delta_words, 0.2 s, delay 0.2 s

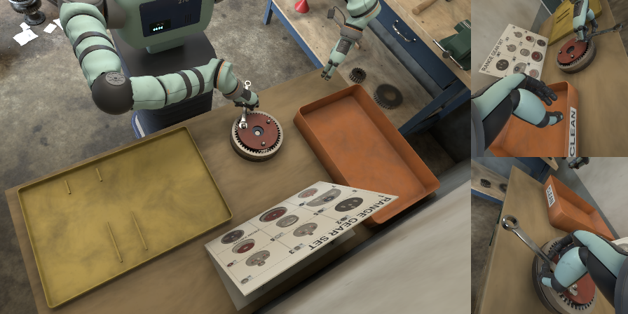R 133 828 568, 0 100 10, 99 1 -12, 3, tips 15 27 90, 15 48 92, 6 38 52. L 382 722 654, 1 100 0, 38 0 93, 20, tips 12 -23 104, 20 -55 106, 6 -56 105. Base. Camera 890, 11 90 42, 99 -12 0

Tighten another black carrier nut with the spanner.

R right 28 near 8 cw 25 close 3t501508497i501493496m500500501 L right 0t500499500i500500500m500500500 B500500500
